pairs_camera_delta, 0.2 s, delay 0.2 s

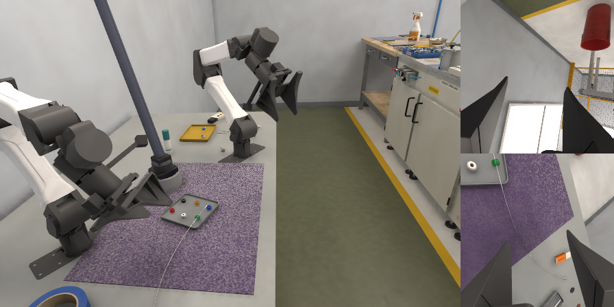R -152 110 608, 64 70 30, 72 -42 -56, 75. L 157 -111 844, 54 78 -33, 78 -31 54, 75. Camera 487, -7 -89 -44

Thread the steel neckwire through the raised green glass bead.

done
